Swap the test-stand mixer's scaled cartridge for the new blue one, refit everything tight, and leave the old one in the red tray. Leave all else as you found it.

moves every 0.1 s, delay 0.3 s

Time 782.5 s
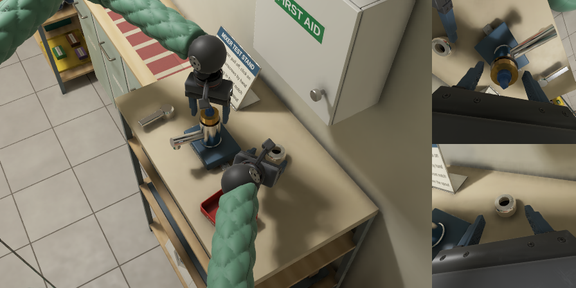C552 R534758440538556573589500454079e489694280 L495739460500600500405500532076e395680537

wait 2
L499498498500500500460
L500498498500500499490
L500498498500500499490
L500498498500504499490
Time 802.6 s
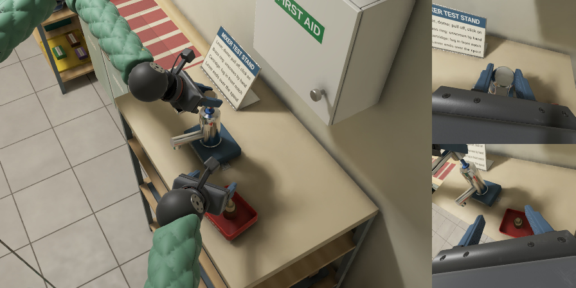C552 R499728403529562573593500463079e471663241 L499723462566564539551500414040e388688542

L499512499
L499512499
L500511499
L500509500500500500500
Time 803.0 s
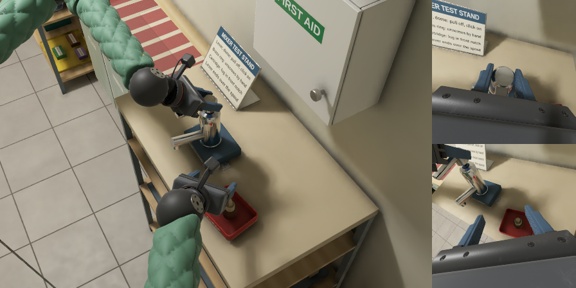C552 R499728403529562573593501463079e471663241 L499727462566564539551500414040e388690542

L501514500
L501517500
L501517500
L501516500
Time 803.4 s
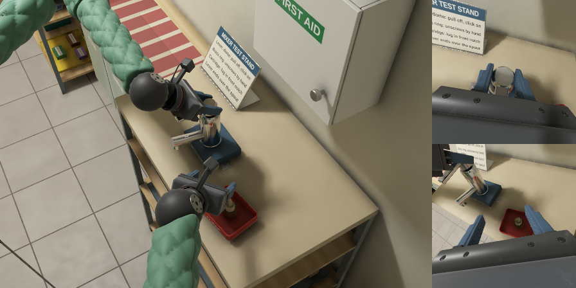C552 R499728402529562573593500463079e471663241 L499730462567563539551500414040e388691542

L500509500
L499503500
L499502499
hold
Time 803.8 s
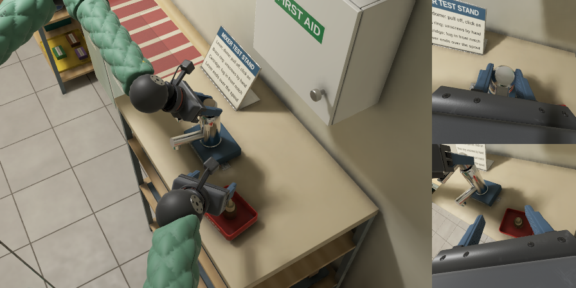C552 R499728403529562573593500463079e471663241 L499731462567563540551500414041e388692542

hold
hold
L499499499
L499497499
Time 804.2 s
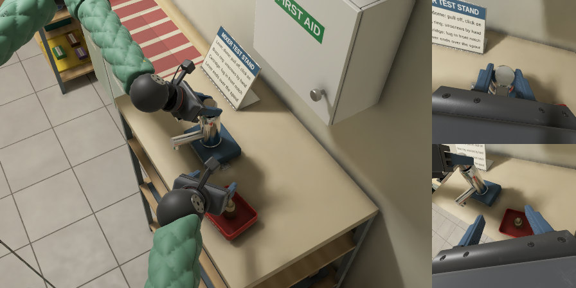C552 R499728403529562573593501463079e471663241 L499731462566564539551500414041e388692542

L499496499
hold
hold
L499496499500500500524
hold
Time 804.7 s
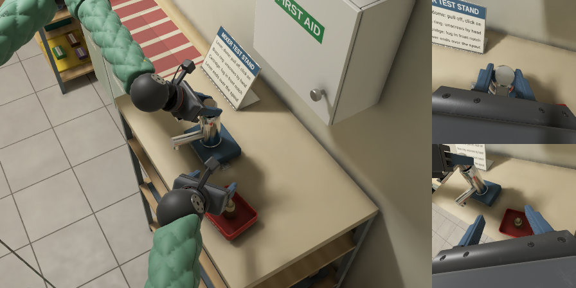C552 R500728403529562573593501463079e471663241 L498731462566564539551500414041e388692542

hold
hold
L495495497
L487487492
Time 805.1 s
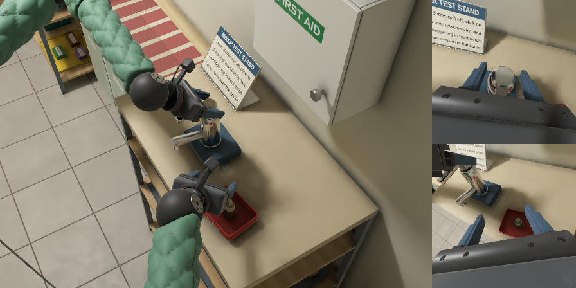C552 R499728403529562573593500463079e471663240 L498730462566564539551500414065e388692542

L479479487e501491500
L474474484e502487498
L473473484
L473473484
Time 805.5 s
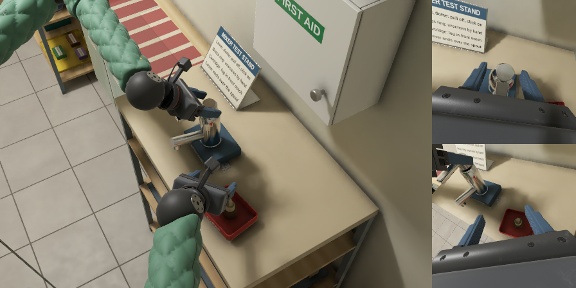C552 R499728403529562573593501463079e471663241 L495727460566564539551500414065e388691542

L473472484
L472472483
L474475485
L478478487
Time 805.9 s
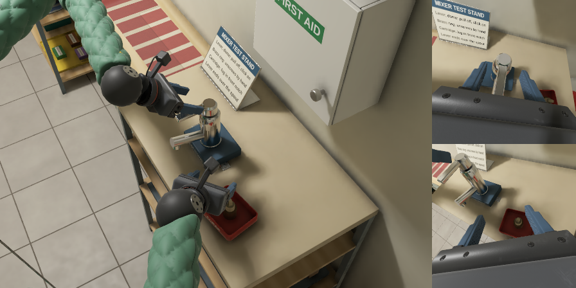C552 R499728403529562573593500463079e471663241 L484717454566564539551500414065e387685542

L484484490
L492492494
hold
hold
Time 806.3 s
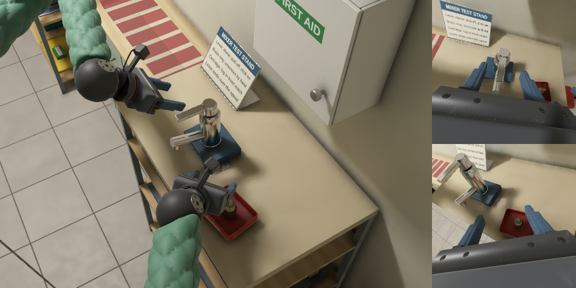C552 R499728403529562573593501463079e471663241 L475707448566564539551500414065e388680541

L499499500
hold
hold
L498498499
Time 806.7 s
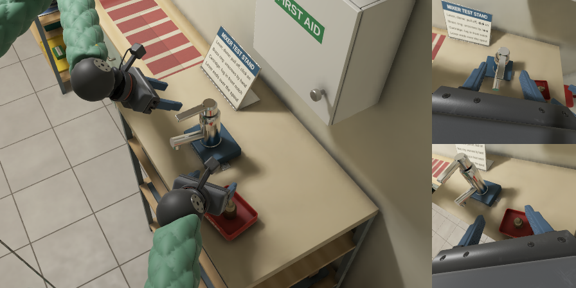C552 R499728403529562573593501463079e471663241 L474706447566564539551500414065e388679541

L498498499
hold
hold
hold
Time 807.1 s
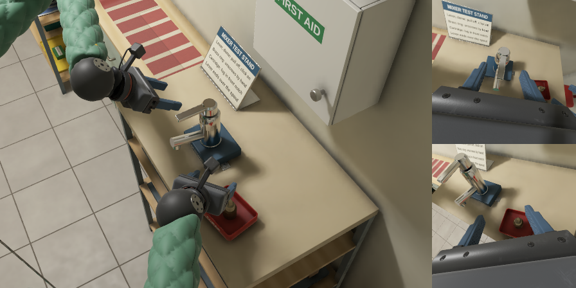C552 R499728403529562573593500463079e471663241 L474706448566564539551500414065e388679541

hold
hold
hold
hold
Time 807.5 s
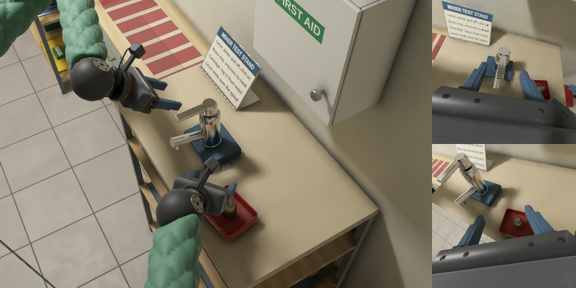C552 R499728403529562573593501463079e471663241 L474706448566564539551500414065e388679541

done
